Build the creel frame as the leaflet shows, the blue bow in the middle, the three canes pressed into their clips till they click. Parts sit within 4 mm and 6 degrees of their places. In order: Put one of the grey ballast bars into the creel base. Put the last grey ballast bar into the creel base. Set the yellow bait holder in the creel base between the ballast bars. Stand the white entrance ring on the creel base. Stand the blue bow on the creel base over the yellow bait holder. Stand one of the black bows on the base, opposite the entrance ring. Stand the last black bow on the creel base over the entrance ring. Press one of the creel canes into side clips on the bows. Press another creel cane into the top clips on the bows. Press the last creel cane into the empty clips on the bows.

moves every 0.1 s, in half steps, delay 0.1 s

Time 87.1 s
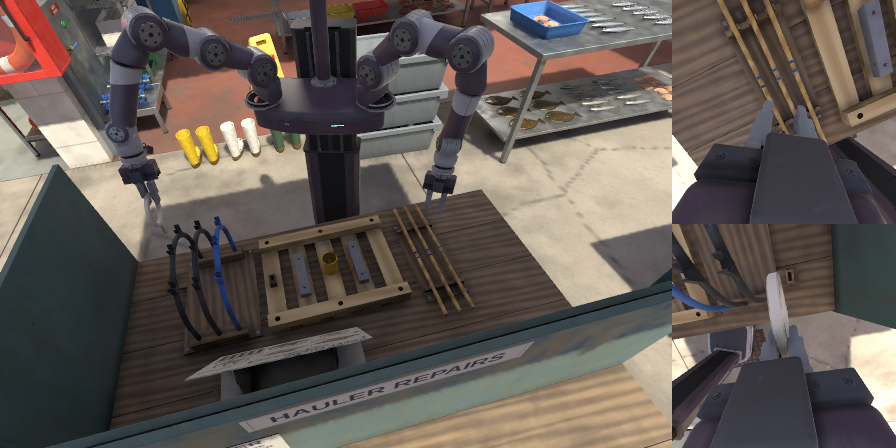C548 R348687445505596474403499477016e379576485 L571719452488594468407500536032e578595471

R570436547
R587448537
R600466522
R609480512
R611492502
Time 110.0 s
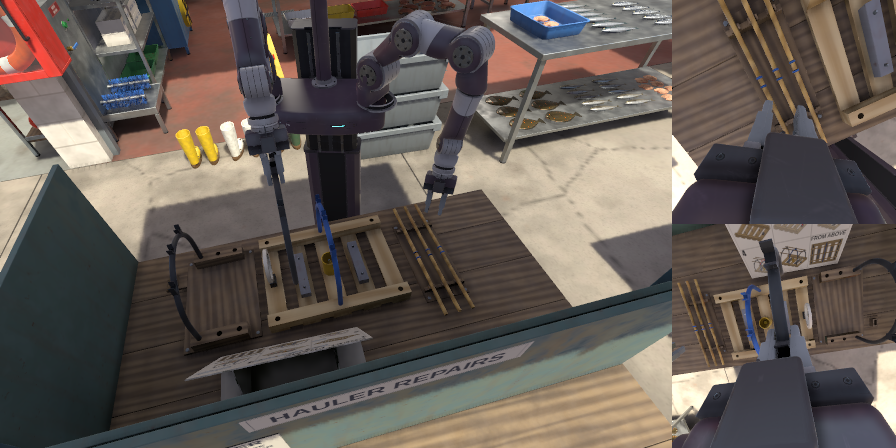C548 R459645414507594467403499476019e440552488 L571719452488594468407500536032e578595471

R593444526
R596452527
R603464528
R605480529
R603506528501498497500
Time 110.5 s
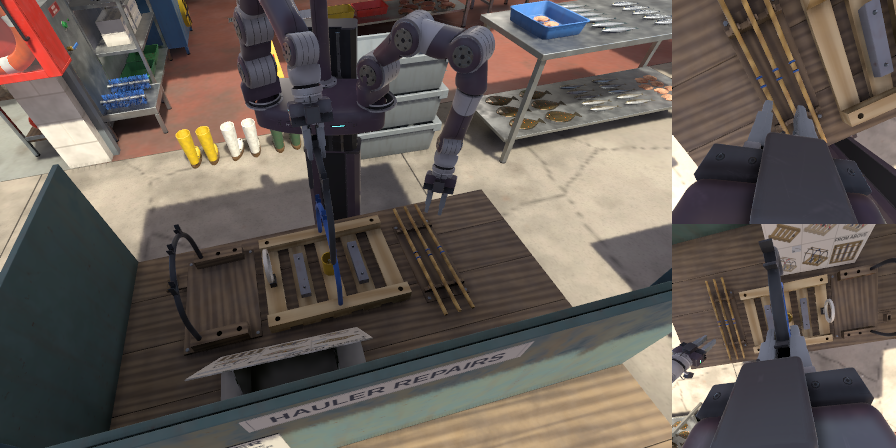C548 R485633421507594467403499477019e448550495 L571719452488594468407500536032e578595471

R597528529
R589550526
R579566523
R569578521
R559588519
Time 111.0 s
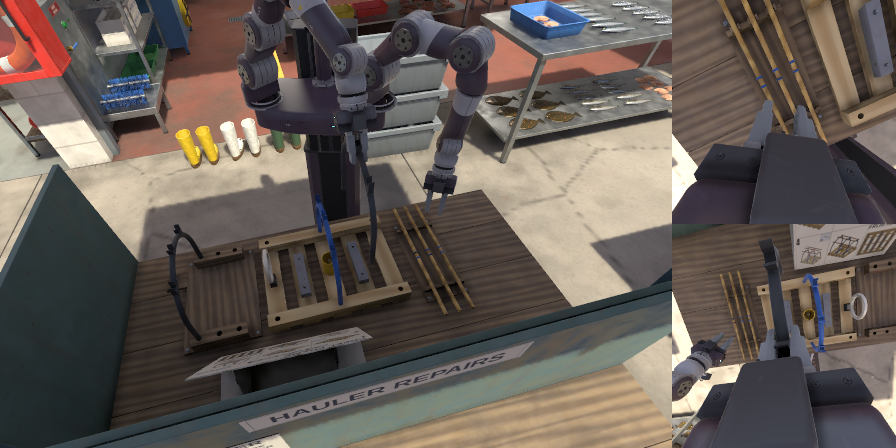C548 R510645427507594467403499476019e462556491 L571719452488594468407500536032e578595471

R554592517
R552592518
R550592517
R547588516
R540580515
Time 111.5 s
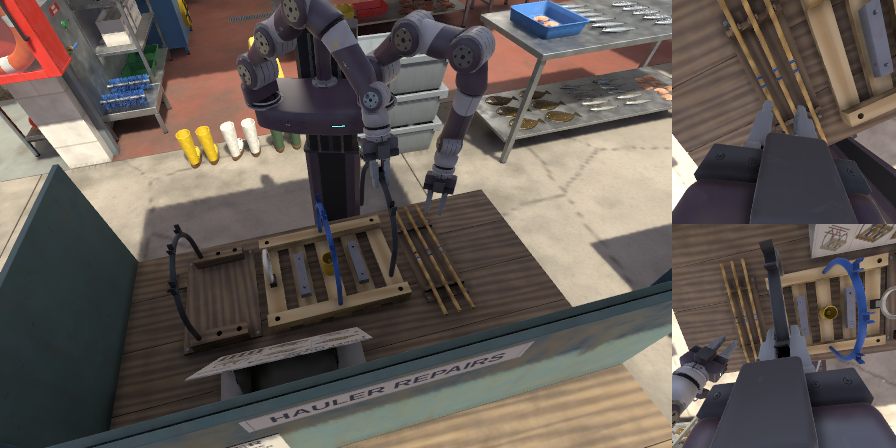C548 R525670431507594467403499476019e477570485 L571719452488594468407500536032e578595471

R532568512
R519554509
R509542505
R502524504
hold
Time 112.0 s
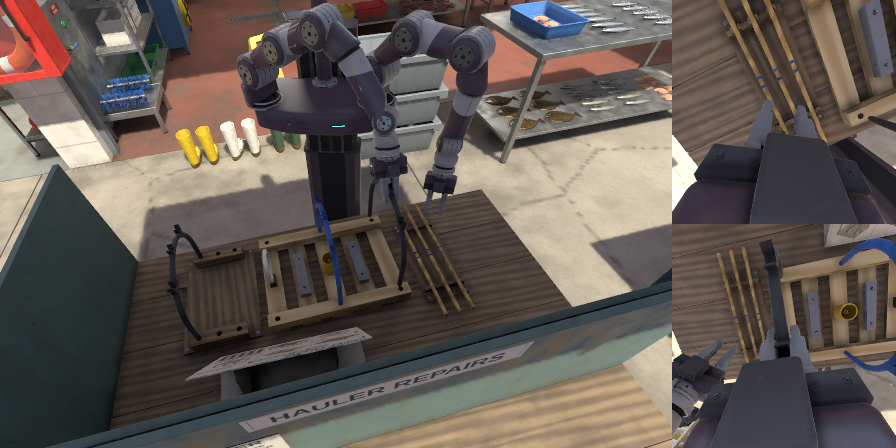C548 R531685432508594467403499476019e486582482 L571719452488594468407500536032e578595471

hold
hold
hold
R500502500501502497500
R501508497
R501514497499500498500
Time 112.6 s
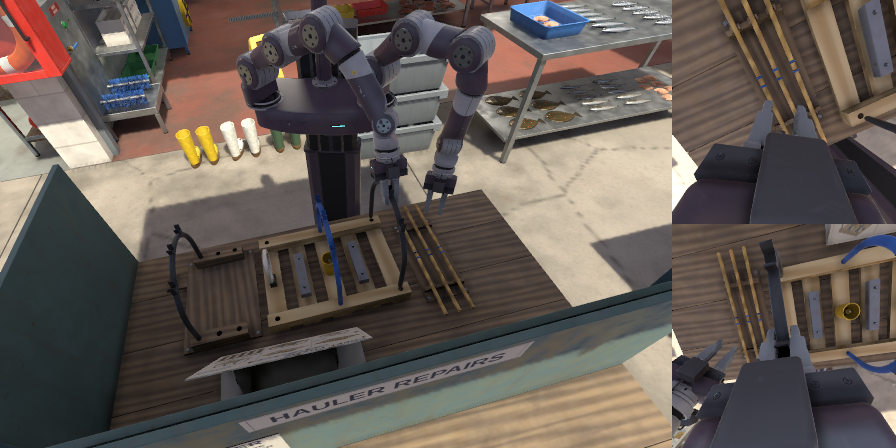C548 R532686432508594467403501477019e487583482 L571719452488594468407500536032e578595471

R498516501
R497520503
R497524503
R499528503
R499528503
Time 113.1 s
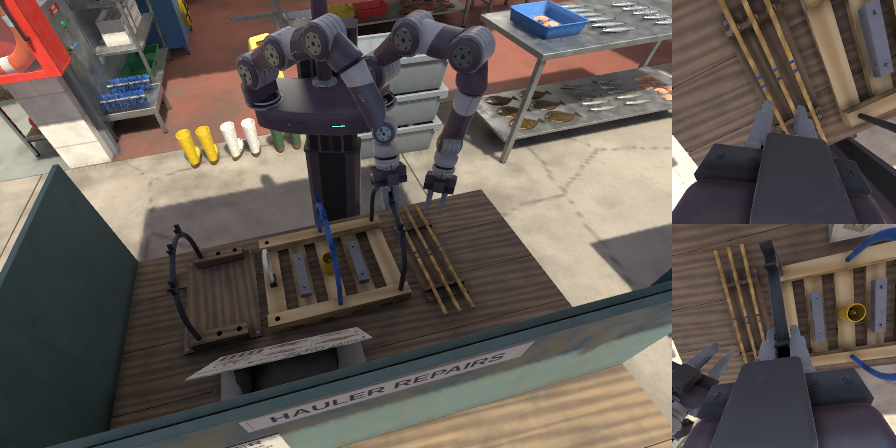C548 R532693432509594467403501477019e488587481 L571719452488594468407500536032e578595471

R497524503
R497518503
R497510503
hold
hold
